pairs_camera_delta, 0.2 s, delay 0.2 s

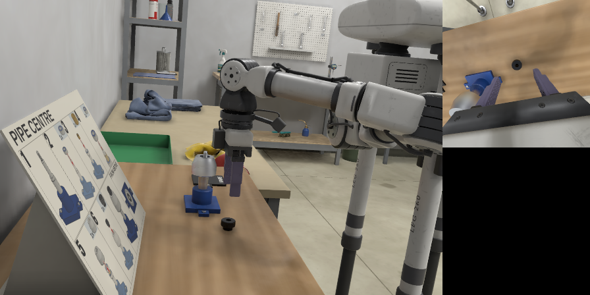R 22 76 952, -8 97 23, 15 24 -96, 70. Base. Camera 386, 8 -97 -23

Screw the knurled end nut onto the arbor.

position x=-3 y=+39 z=+8 rotation rx=-0.2 ry=-0.1 rz=+0.0
